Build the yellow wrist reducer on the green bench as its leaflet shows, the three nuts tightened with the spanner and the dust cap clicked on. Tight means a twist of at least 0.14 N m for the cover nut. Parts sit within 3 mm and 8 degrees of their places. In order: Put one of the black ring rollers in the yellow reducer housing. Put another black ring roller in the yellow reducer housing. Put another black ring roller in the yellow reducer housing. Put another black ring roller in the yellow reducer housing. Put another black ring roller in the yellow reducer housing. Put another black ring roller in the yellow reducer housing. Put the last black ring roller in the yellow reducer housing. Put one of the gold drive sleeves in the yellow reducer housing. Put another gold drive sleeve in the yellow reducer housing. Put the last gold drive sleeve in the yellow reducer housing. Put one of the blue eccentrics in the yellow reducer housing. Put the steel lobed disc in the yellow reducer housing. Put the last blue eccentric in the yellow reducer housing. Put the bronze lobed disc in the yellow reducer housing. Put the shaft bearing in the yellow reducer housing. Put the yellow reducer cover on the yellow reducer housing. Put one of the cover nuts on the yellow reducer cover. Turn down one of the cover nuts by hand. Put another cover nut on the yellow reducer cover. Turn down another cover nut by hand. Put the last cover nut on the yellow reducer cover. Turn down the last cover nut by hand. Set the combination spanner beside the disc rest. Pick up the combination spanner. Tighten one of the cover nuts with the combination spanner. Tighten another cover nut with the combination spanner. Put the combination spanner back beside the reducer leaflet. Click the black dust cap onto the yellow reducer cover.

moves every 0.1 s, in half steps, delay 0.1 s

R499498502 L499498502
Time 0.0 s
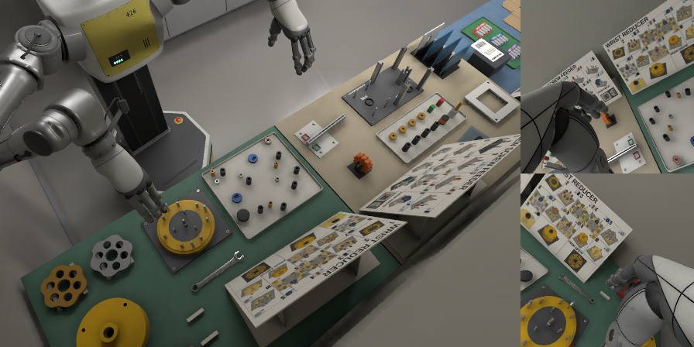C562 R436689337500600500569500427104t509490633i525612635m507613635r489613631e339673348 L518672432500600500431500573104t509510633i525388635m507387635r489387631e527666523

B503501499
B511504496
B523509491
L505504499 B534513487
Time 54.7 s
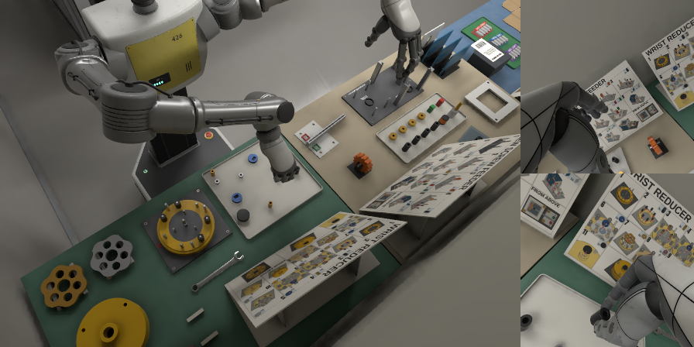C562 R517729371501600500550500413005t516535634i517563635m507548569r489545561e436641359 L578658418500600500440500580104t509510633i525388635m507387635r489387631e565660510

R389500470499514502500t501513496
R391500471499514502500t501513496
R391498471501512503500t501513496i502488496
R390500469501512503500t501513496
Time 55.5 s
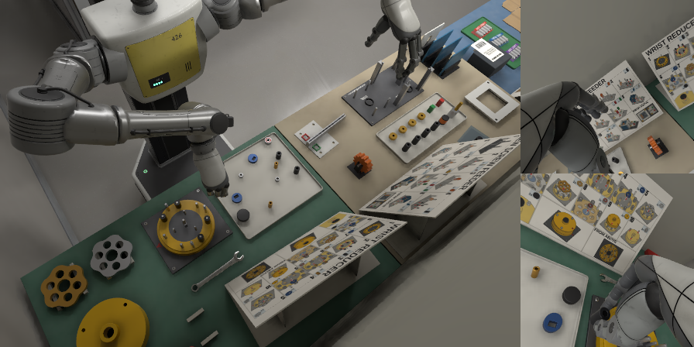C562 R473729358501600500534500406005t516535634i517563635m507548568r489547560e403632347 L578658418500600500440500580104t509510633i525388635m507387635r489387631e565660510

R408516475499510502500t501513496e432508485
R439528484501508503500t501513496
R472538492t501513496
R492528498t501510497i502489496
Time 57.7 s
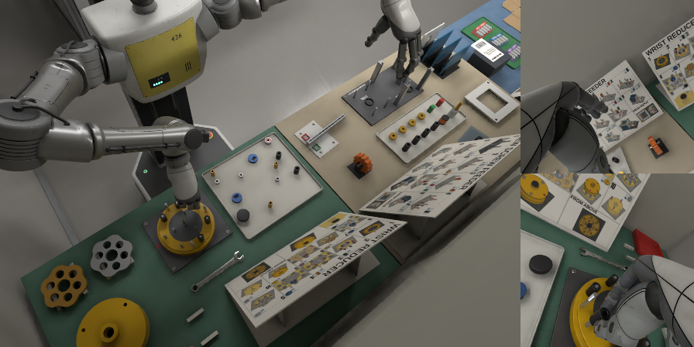C562 R457739353499600500527500404006t516534634i517564636m507548569r489546562e391636341 L578658418500600500440500580104t509510633i525388635m507387635r489387631e565660510

R497510501
R497508501
R497508501
R497510501
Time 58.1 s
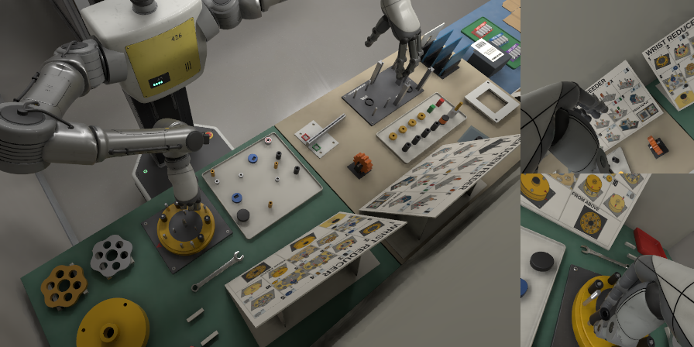C562 R457741353499600500527500404006t516534634i517564636m507548569r489546562e393638341 L578658418500600500440500580104t509510633i525388635m507387635r489387631e565660510

R498510499
R498510499
R496510500
R496510500
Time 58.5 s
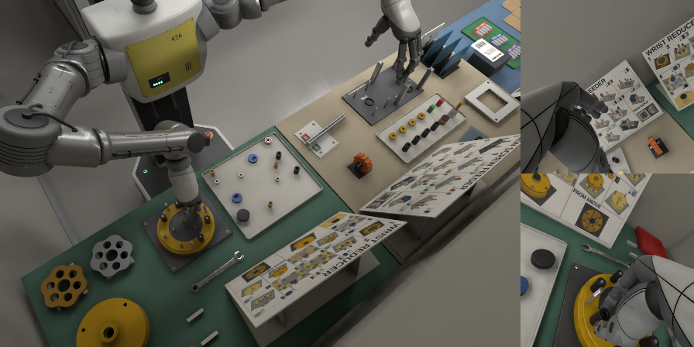C562 R457744353499600500527500404006t516534634i517563636m507548569r489546562e394640340 L578658418500600500440500580104t509510633i525388635m507387635r489387631e565660510

R497506501
hold
hold
hold
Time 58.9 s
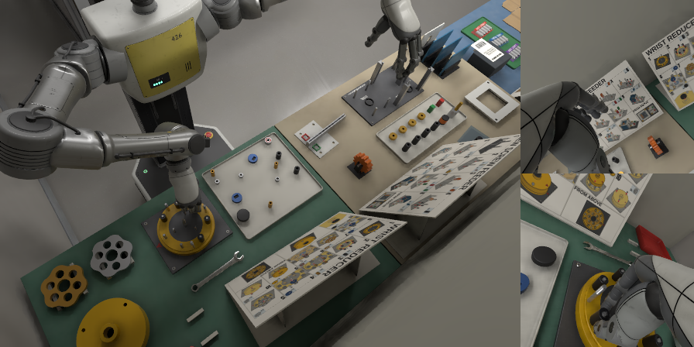C562 R457745353499600500527500404006t516534634i517563636m507548569r489546562e395641340 L578658418500600500440500580104t509510633i525388635m507387635r489387631e565660510

Rt500504499i500497499
Rt500499500i500499500
Ri500501500
Rt500499500
R497500501i500501500
Rt500499500i500502500
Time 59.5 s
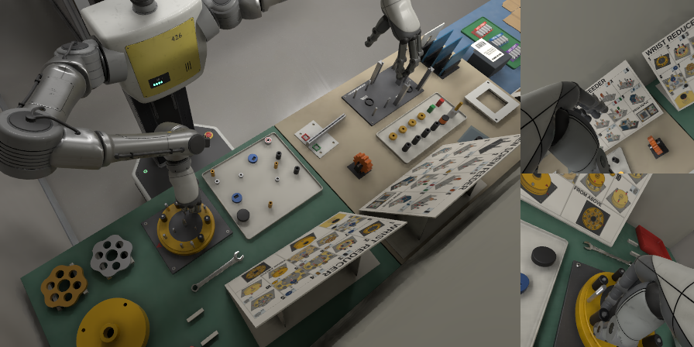C562 R457745353499600500527500404008t515532634i517565636m507548570r489546562e395641340 L578658418500600500440500580104t509510633i525388635m507387635r489387631e565660510

Rt499497500i499504500
hold
Ri500504500m500499503r500499503
Rt500501500i500502500m500499505r500499505
R497488501m500501505r500499506
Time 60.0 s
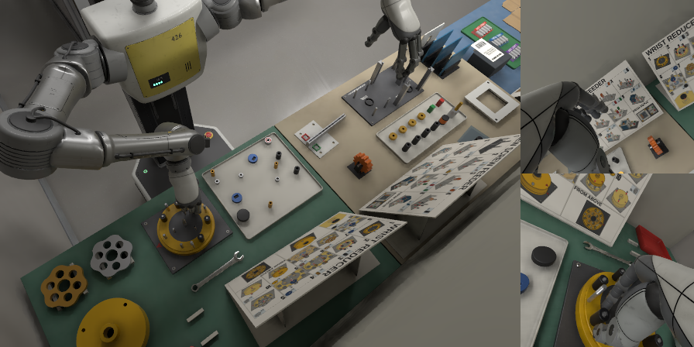C562 R457745353499600500527500404013t515529634i517569636m507548570r489545563e395641340 L578658418500600500440500580104t509510633i525388635m507387635r489387631e565660510

R497468501m499501504r500499505
R505444508t499498500i499503500m499501503r500499504e483464516
R517426518e494454525
R541434537500498500500m500500502e527460528
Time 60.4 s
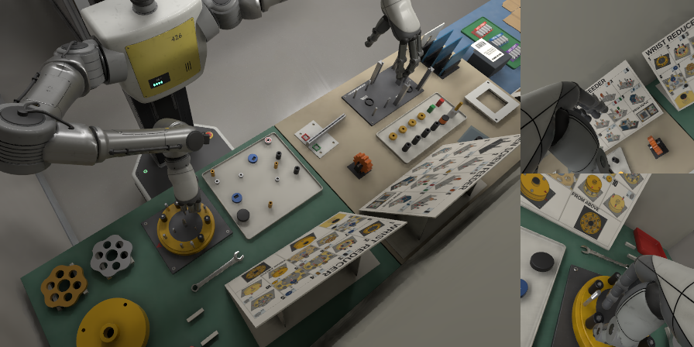C562 R458737354500600500527500404015t515529635i517572636m506549576r489544571e392634343 L578658418500600500440500580104t509510633i525388635m507387635r489387631e565660510

R566464554e573480526
R582490566500496500500e605496528
R589498570m500499501e610502531
R586500571501496498500e606508538
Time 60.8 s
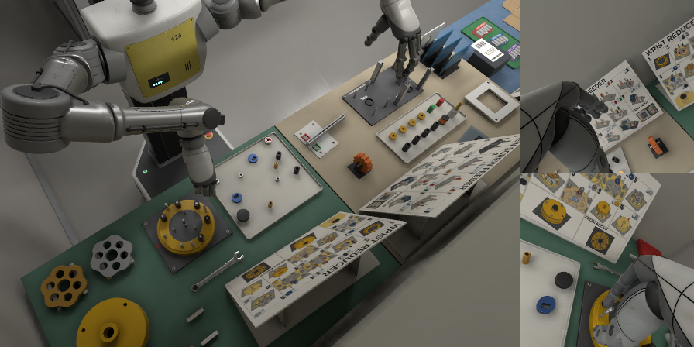C562 R470730364499600500529500404016t515528635i516573636m507548578r489544571e405631348 L578658418500600500440500580104t509510633i525388635m507387635r489387631e565660510

R583498571m500499501
R583498571501496498500m500499501
R583498571
R585498572501496498500m500500501
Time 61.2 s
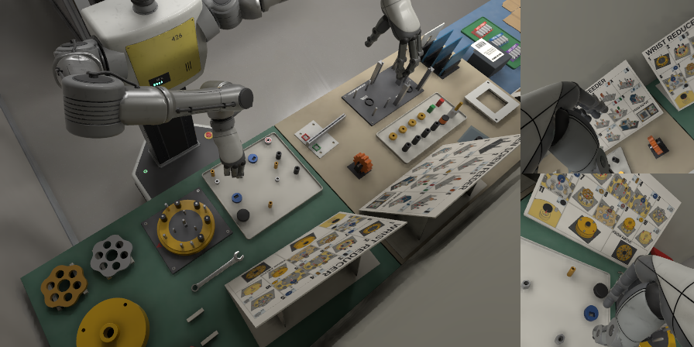C562 R488730379499600500531500405016t515528635i516573636m507547579r489544571e426632357 L578658418500600500440500580104t509510633i525388635m507387635r489387631e565660510

R586498571
R582500569499496497500
R581504568500496496500
R568520558500496496500e563530554
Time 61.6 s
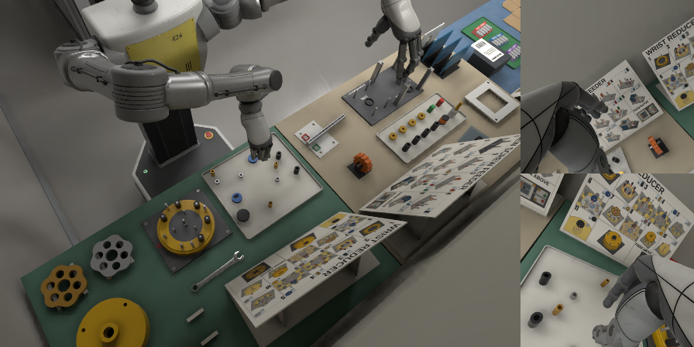C562 R507731394499600500533500405016t515528635i516573636m507547580r489544571e443636368 L578658418500600500440500580104t509510633i525388635m507387635r489387631e565660510

R551542543
R531556526
R513556510
R500540500
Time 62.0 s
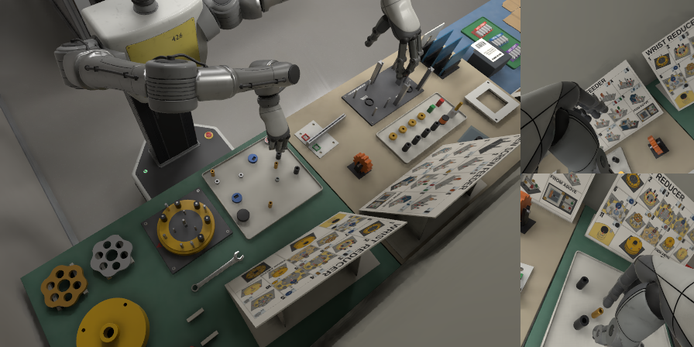C562 R519740404500600500534500406016t515528635i516573636m507547580r489544571e456645378 L578658418500600500440500580104t509510633i525388635m507387635r489387631e565660510

R497516498
R496502500
R497498501500500500500
hold
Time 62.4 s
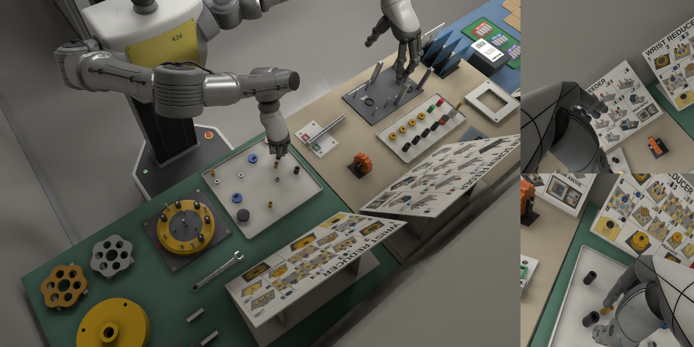C562 R519744404501600500534500406016t515528635i516573636m507547580r489544571e457647378 L578658418500600500440500580104t509510633i525388635m507387635r489387631e565660510

hold
R502514497
R506530494
R505538496
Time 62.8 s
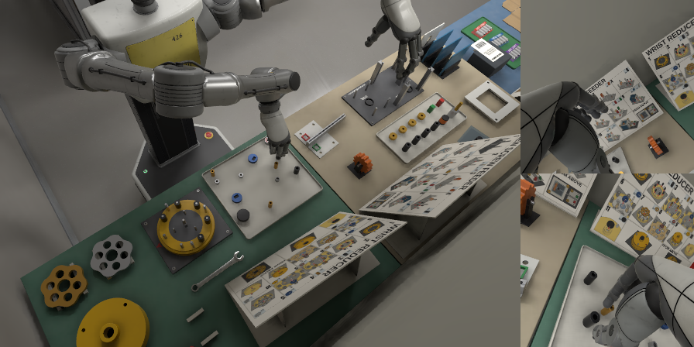C562 R520745404500600500534500406016t515528635i516573636m507547580r489544571e457648378 L578658418500600500440500580104t509510633i525388635m507387635r489387631e565660510

R501534498500500500500
R498520499
R497506501
hold
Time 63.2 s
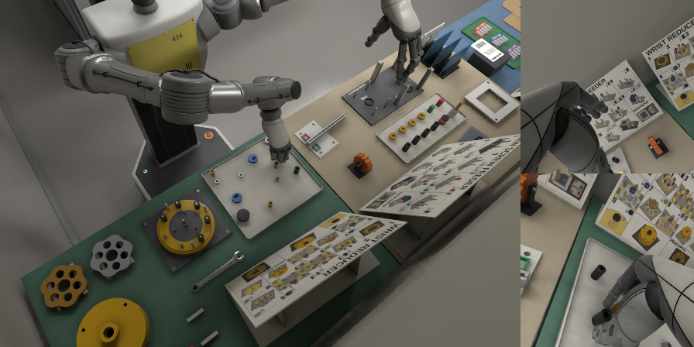C562 R521752403500600500534500406016t515528635i516573636m507547580r489544571e459653378 L578658418500600500440500580104t509510633i525388635m507387635r489387631e565660510

Rt500503500i500497500
Rt501506500i500494500
Rt501506500i500494500
Rt501506500i501493500
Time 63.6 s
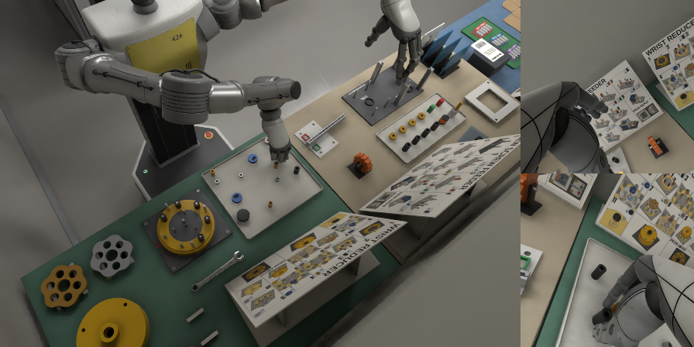C562 R521752403500600500534500406012t515531635i516570636m507547580r489544571e459653379 L578658418500600500440500580104t509510633i525388635m507387635r489387631e565660510

Rt501505500i501493500
Rt500501500i500495500
Rt501506498i501493498m500500499
Rt501512496i502489495m500500497r500500497
